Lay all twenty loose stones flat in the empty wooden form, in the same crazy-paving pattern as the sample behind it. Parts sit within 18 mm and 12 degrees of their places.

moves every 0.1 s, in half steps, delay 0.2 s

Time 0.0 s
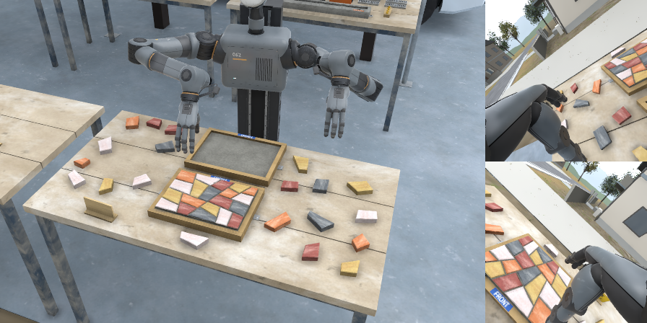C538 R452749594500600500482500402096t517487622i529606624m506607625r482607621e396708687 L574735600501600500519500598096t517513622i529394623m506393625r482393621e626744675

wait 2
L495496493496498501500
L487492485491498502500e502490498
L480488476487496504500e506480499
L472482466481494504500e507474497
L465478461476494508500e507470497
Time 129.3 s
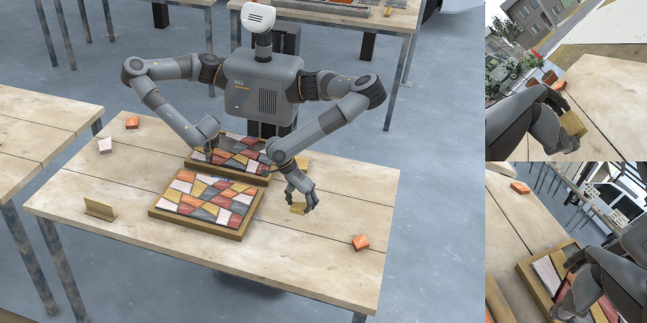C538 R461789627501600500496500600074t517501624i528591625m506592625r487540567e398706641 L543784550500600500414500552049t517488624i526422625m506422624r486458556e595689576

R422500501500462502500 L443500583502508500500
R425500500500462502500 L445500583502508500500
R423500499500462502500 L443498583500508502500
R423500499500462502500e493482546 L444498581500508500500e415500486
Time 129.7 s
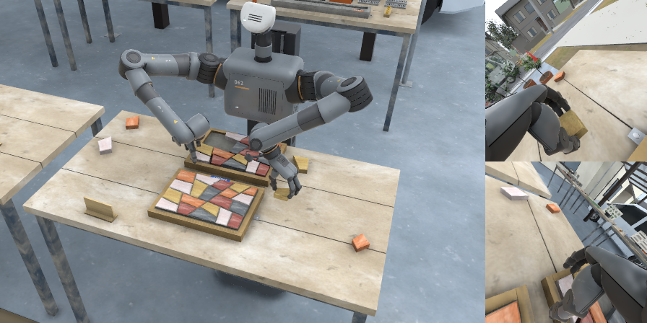C538 R442789627501600500465501594074t517501624i528591625m506592625r487540567e394703653 L529784570500600500418500558049t517488624i526422625m506422624r486458556e579689570

R423500499500462502500 L443500583502506500500e408502490
R425500500500462502500 L446500581502506500500
R423500499500462502500 L446498581500508500500
R423500499500462502500 L451500572500508502500
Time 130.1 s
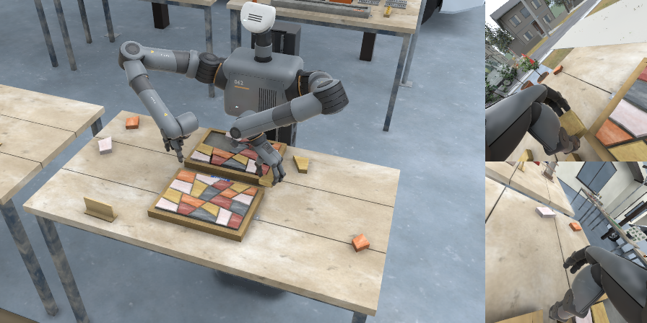C538 R425789627501600500440501580074t517501624i528591625m506592625r487540567e392700665 L517784588500600500421500562049t517488624i526422625m506422624r486458556e559690568

R422500501500462502500 L460504557502506502500
R425500500500462502500 L474506540
R425500498498462502500 L486506520
R425500500498462502500 L494504509500502500500
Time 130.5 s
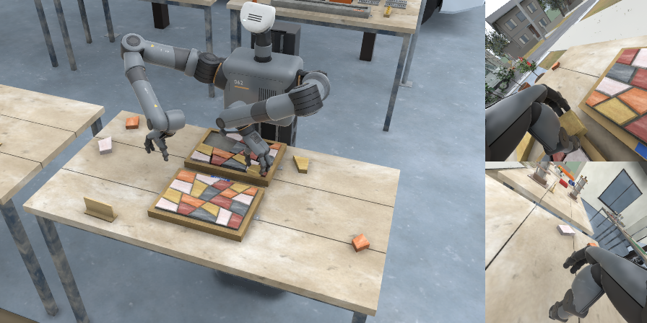C538 R408789627501600500420500560074t517501624i528591625m506592625r487540567e392699679 L508784602500600500424500565049t517488624i526422625m506422624r486458556e543693569

R425500500500464502500
R423500499500462502500
R425500500500462502500
R425498500498462502500
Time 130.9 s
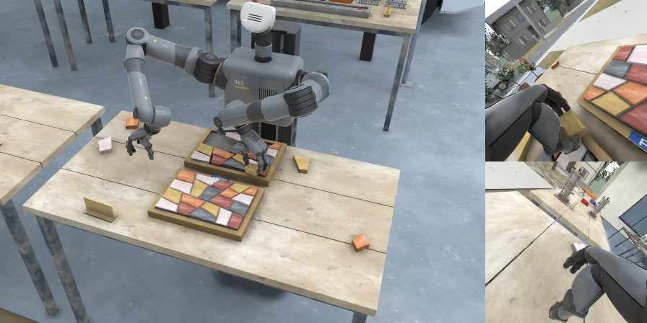C538 R391789627501600500406501535074t517501624i528591625m506592625r487540567e395700694 L507785603500600500424500565049t517488624i526422625m506422624r486458556e541694570

R425498500498464502500
R423500499500464502500
R423500499500462502500e518506542
R425502500498462502500
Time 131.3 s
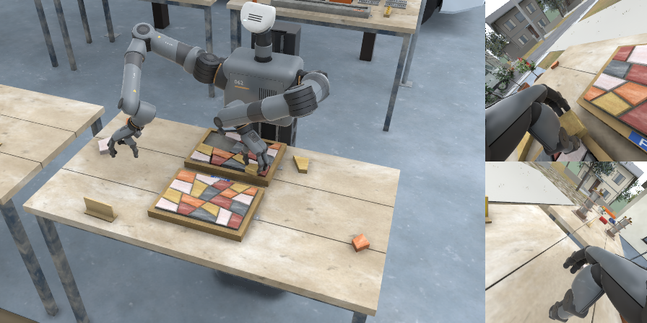C538 R375789627500600501400500508074t517501624i528591625m506592625r487540567e399700704 L507785603500600500424500566049t517488624i526422625m506422624r486458556e541694570

R425508498498464502500
R433514499498468500500
R447518498498474500500
R464516499498482502500
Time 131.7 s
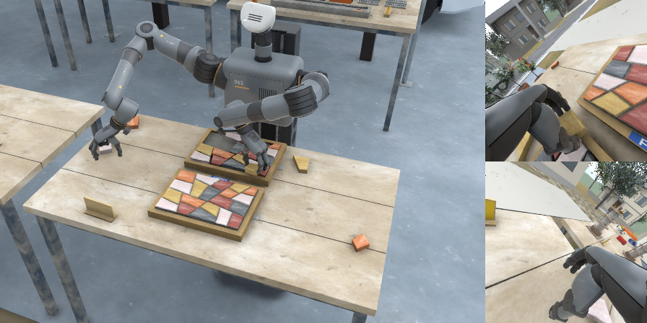C538 R360790627500600500401500483074t517501624i528591625m506592625r487540567e401701709 L507785603500600500424500566049t517488624i526422625m506422624r486458556e541694570

R480510500500490500500
R492504498500496500500
hold
hold
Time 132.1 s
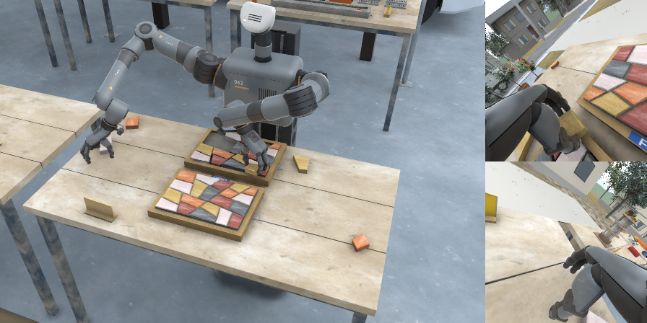C538 R353793627500600500404500471074t517501624i528591625m506592625r487540567e401701708 L507785603500600500424500565049t517488624i526422625m506422624r486458556e541694570

hold
B497500498
B487500494
B473500487
B460501479
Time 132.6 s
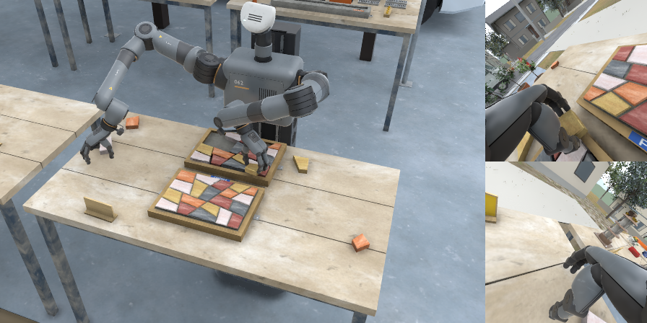C538 R353794627500600500404500472074t517501624i528591625m506592625r487540567e401701708 L507785603500600500424500566049t517488624i526422625m506422624r486458556e542694570

R502494513 B450502473
B444502472
B439502473
B440502474
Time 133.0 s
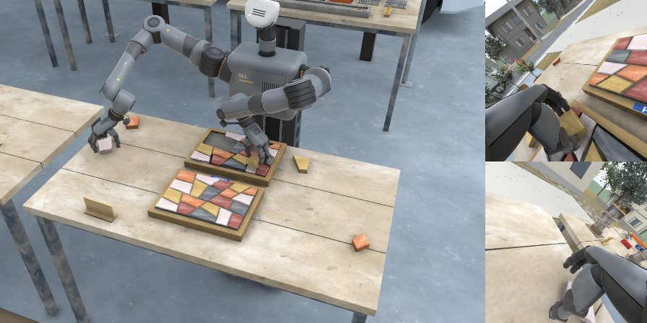C538 R357793655500600500403500478074t517501624i528591625m506592625r487540567e412701738 L510785622500600500429500570049t517488624i526422625m506422624r486458556e542694590

B444502475
B450501479
B460501484
R499502494 B473501489
